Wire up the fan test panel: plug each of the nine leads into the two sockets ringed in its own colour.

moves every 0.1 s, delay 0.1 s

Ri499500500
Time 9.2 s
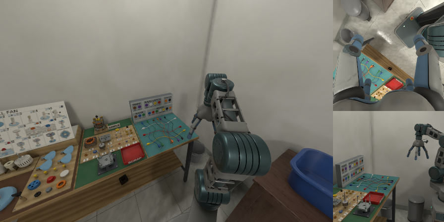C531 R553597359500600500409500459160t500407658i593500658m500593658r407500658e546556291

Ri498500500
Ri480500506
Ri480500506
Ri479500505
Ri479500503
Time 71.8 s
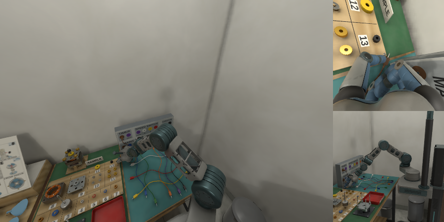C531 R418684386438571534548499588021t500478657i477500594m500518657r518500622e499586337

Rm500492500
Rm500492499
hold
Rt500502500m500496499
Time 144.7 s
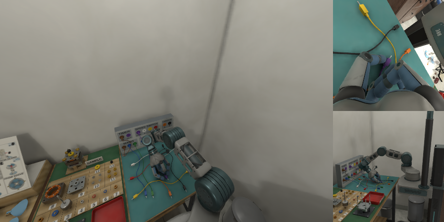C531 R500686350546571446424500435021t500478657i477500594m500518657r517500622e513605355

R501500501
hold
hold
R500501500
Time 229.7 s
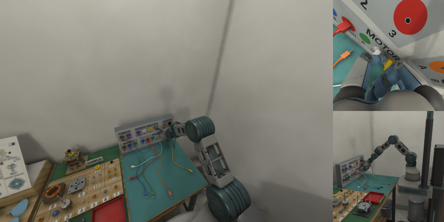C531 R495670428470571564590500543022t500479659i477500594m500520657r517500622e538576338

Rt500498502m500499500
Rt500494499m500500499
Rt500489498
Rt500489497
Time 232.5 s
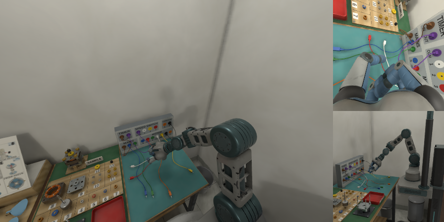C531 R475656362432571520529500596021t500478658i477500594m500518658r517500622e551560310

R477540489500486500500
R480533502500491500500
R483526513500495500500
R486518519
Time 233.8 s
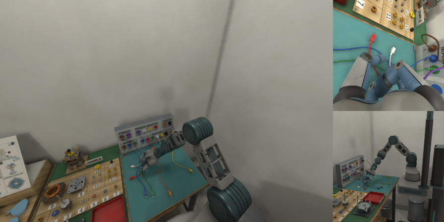C531 R459678366430571505506500600021t500478658i477500594m500518658r517500622e535576335

R484500503500497501500
R472502505500495501500e484511510
R466505505500494500500e479514511
R471510504500494500500
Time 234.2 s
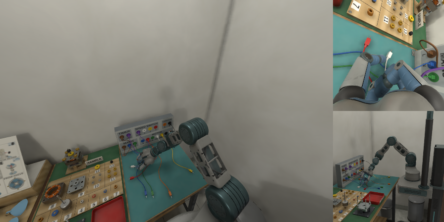C531 R451679368429570501501500600021t500478658i477500594m500518658r517500622e531579337

R481516503500496500500
R491515502
R498510500
R500505499
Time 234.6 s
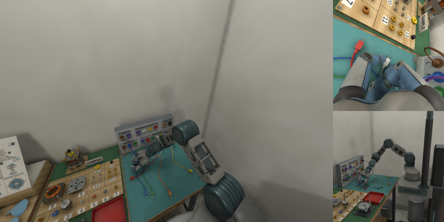C531 R444685369429571497496500600021t500478658i477500594m500518658r517500622e524585342

hold
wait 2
Rt500506500m500491500
hold
Rm500491499
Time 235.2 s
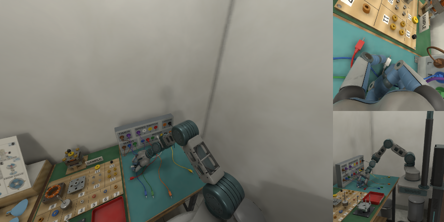C531 R444686369429570498497500600019t500479658i477500594m500517658r517500622e524585342

Rm500495498
Rt500503498m500492496
Rt500505498m500490495
Rt500507497m500488493
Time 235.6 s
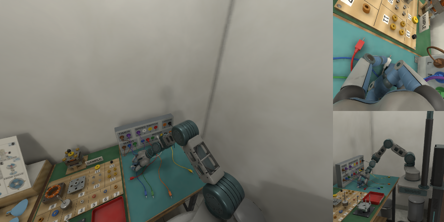C531 R444686369429570498497500600009t500482658i477500594m500510657r517500622e524585342

Rt500508497m500486492
Rt500509496m500485491
Rt500510495m500484491
hold
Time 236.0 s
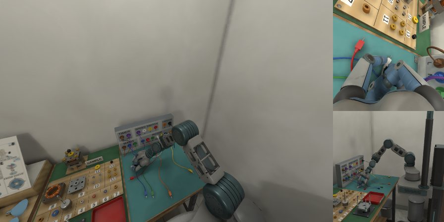C531 R444686369429570498497500600007t500483658i477500594m500509657r517500622e524585342

hold
R501497500
R502494500
R507491498500501500500
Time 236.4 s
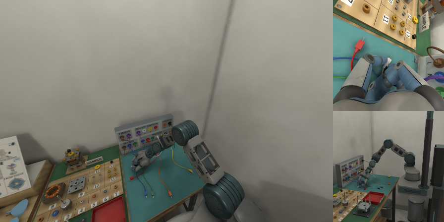C531 R445685369429570498497500600007t500483658i477500594m500509657r517500622e524585342

R512488495500502500500
R521485492500503500500
R528484491500505499500
R533482490500508499500
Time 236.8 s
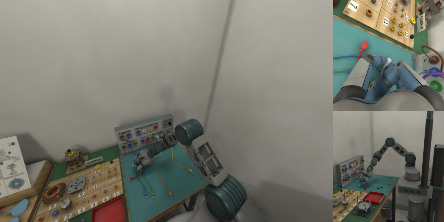C531 R450680367429570500499500600007t500483658i477500594m500509657r517500622e529580338

R535479491500510499500
R536475492499513498500
R535471496499515497500
R532467500499518497500
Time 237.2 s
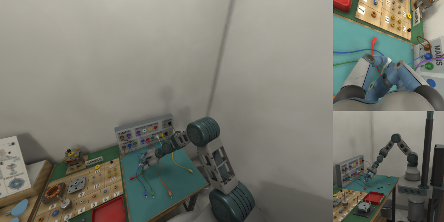C531 R464672363431572510514500599007t500483658i477500594m500509657r517500622e539570327

R528464505499521497500
R522462510499524498500
R517461515499525499500
R511461521500526499500
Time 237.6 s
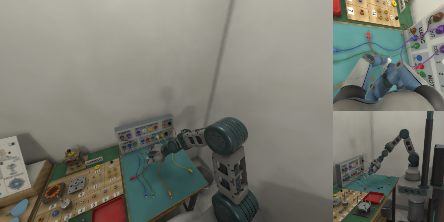C531 R476657366439574528542500591007t500483658i477500594m500509657r517500622e549559309

R506462525500526500500
R498467529501525500500
R492474533501523500500
R483482537501520501500
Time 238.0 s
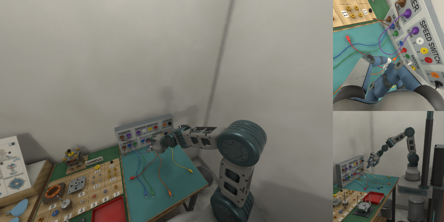C531 R480642376453574548571500570007t500483658i477500594m500509657r517500622e553556300

R478489540502517501500e469509522
R476496540502514500500
R478500536502512500500
R480505533502509501500
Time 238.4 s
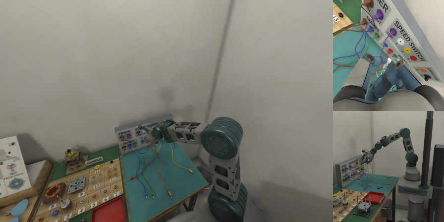C531 R473637392466573559587500550007t500483658i477500594m500509657r517500622e542559308

R483509528502506501500
R488511522
R491511516
R494509511
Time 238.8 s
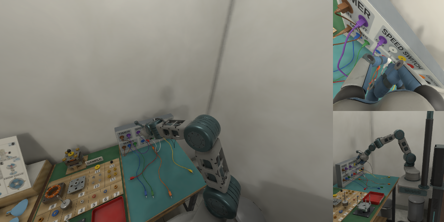C531 R466640403471572563591501541007t500483658i477500594m500509657r517500622e532562317

R496506507
hold
hold
hold
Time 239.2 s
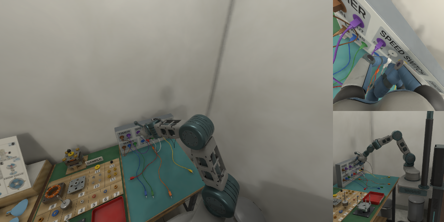C531 R465643407471571564591500542007t500483658i477500594m500509657r517500622e529564320

R499500503
R497500506500499500500
R497500507
R497500506
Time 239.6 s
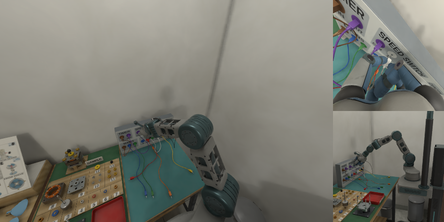C531 R464643408470571563591500542007t500483658i477500594m500509657r517500622e529565321

hold
hold
hold
Rt500502499m500498499
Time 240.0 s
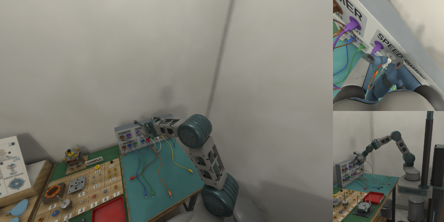C531 R463643409470571563591500543007t500483658i477500594m500508657r517500622e528565322

Rt500503499
R499501503t500505498m500496498
R497502507t500507497m500494496
R496502508t500508497m500492495
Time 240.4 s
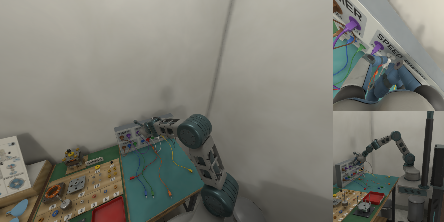C531 R463643410470571563590500543008t500483658i477500594m500510657r517500622e528565322

Rt500508497m500490494
hold
hold
hold
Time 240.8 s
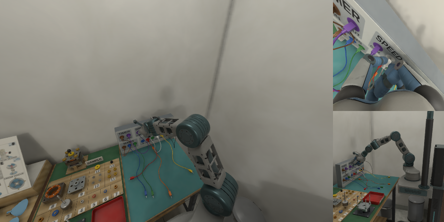C531 R462643411470571563590500543007t500484658i477500594m500510657r517500622e527566323

Rt500489500m500508500
Rt500487499
Rt500488498m500508500
Rt500496500m500506501
Rt500503501m500502501
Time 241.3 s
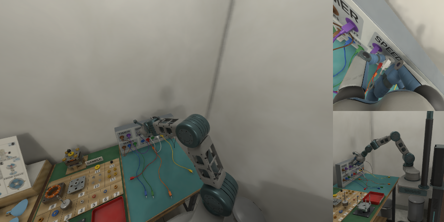C531 R462643411470571563590500543025t500473657i477500594m500517657r517500622e527566323

Rt500505502m500500501
Rt500505500
Rt500503500m500499500
hold
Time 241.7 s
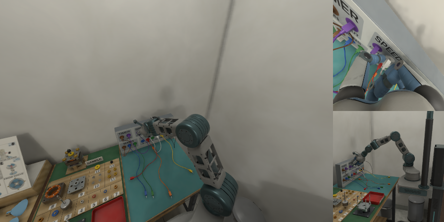C531 R462643412470571563590500543023t500477658i477500594m500519658r517500622e526566323

hold
R501501498
R502502495
R503503491
R503503488501500500500
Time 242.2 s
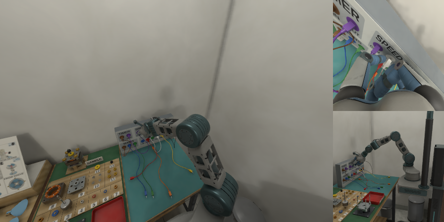C531 R463644411470571563590500543022t500478658i477500594m500518658r517500622e527566323

R503502490
R502502493
R501502496
hold
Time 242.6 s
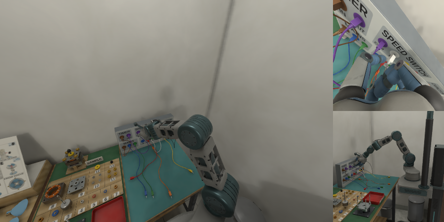C531 R464645407470571564591500543022t500478658i477500594m500518658r517500622e528565321

hold
hold
Rt500514499m500490498
hold
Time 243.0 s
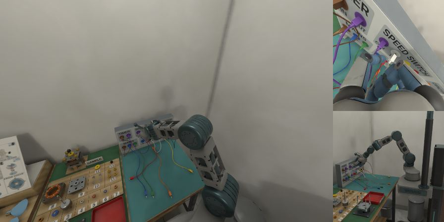C531 R464645406470571564591500543021t500479658i477500594m500518658r517500622e528565320

Rm500489498
Rm500493498
Rt500505498m500492497
Rt500507497m500489495
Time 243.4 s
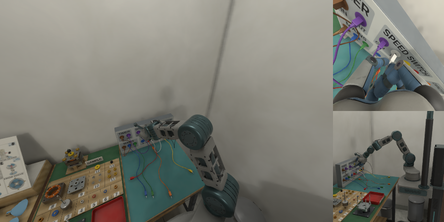C531 R464645406470571564590500543002t500489658i477500594m500510657r517500622e528565320

Rt500510496m500485493
Rt500512495m500484491
Rt500514493m500483490
Rt500515490
hold
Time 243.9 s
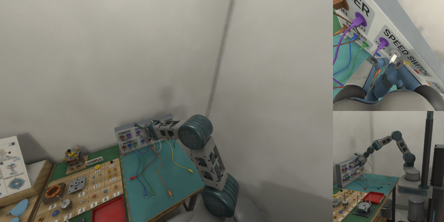C531 R464645406470571564590500543000t500490658i477500594m500510658r517500622e528565320

hold
hold
R498499504
R497498506
R496498509
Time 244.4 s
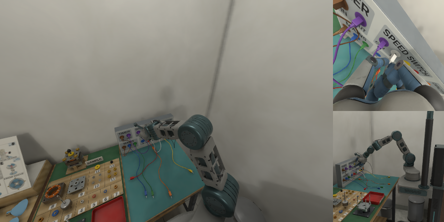C531 R464645406470571564590500543000t500490658i477500594m500509657r517500622e528565321

R496499511t500505498m500494496
R496499513t500507497m500491494
R494500512t500509496m500488492
R493499513t500511495m500484490
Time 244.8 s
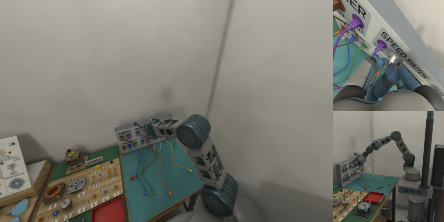C531 R463645409470571563590500543001t500490657i477500594m500510656r517500622e526565322

R493499515t500512495m500484491
Rt500513494m500485492
hold
R495500513
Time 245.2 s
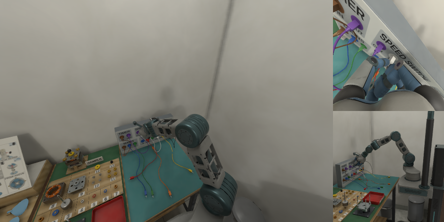C531 R462644410470572563590500543000t500491657i477500594m500511656r517500622e525566324

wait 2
Rt500489499m500508500
hold
Rt500489498m500508500
Rt500487499m500507500
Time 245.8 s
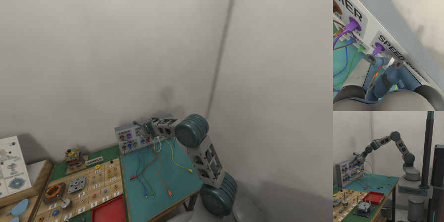C531 R461644412470571564591500543013t500484656i477500594m500516656r517500622e525566324

Rt500492502m500503501
Rt500498502m500500501
Rt500504503m500498501
Rt500507502m500497500
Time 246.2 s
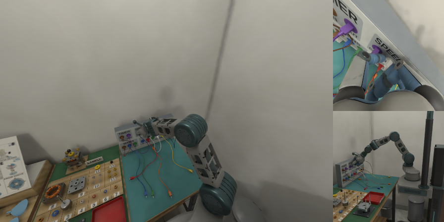C531 R461644412470571564591500543026t500475657i477500594m500520657r517500622e525566324

Rt500508502
Rt500506500m500499500
Rt500502499
Rt500497497
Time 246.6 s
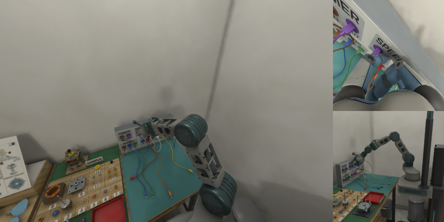C531 R461644412470571564590500543016t500483659i477500594m500518657r517500622e525566324

Rt500489497
R500498499t500492498
R501494497t500497500
R502490495500499500500t500502502
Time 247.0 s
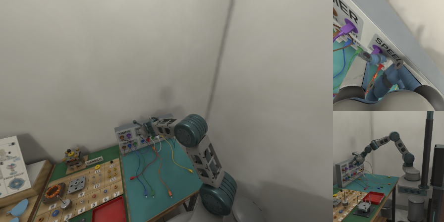C531 R461644412470571564591500543023t500476656i477500594m500518657r517500622e525566324

R504486492499497499500
R507484489497493499500
R509484486496487498500t500501500
R512488485495482497500
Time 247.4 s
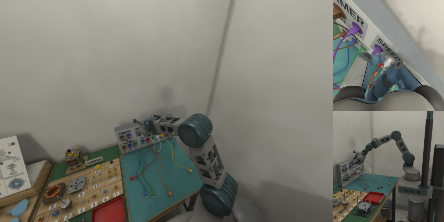C531 R463639409468572561588500547022t500477658i477500594m500518657r517500622e529564321

R512494483494477495500
R513498482493473494500
R513499482493471494500
R513499483494471494500
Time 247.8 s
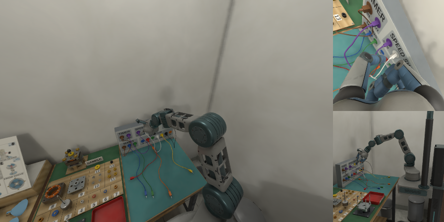C531 R467636401456579544570499571021t500478658i477500594m500518657r517500622e538561320

R512500482495471493500
R512500481496470494500e508508514
R512500481498470496500
R514501481499470497500
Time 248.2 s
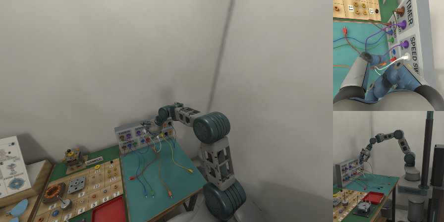C531 R472635393451585519535499594021t500478658i477500594m500518657r517500622e543563324

R512501481499470498500
R511501481499470499500
R512502481499470500500
R512504480499470500500
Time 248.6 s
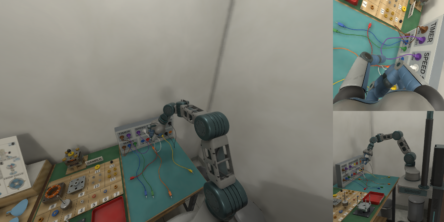C531 R477635385450587498494499600021t500478658i477500594m500518657r517500622e545565330

R511507480499469499500
R511511480499469499500
R511516480499470500500
R511519480499470500500e490509518
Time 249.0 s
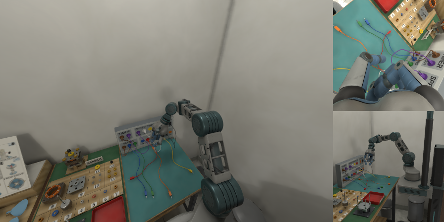C531 R482638376456587477453499588021t500478658i477500594m500518657r517500622e543569338

R510521480499470500500e487504514
R509522479499470500500e485501510
R510522479499470500500e486503508
R511521479499470500500e487504506
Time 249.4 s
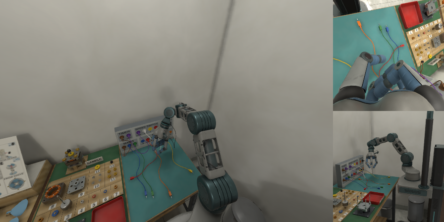C531 R487646367469586460421499561021t500478658i477500594m500518657r517500622e539571343

R510521479499470500500e488507505
R509521479498470500500e488510504
R510522479498471500500
R510522479497471499500
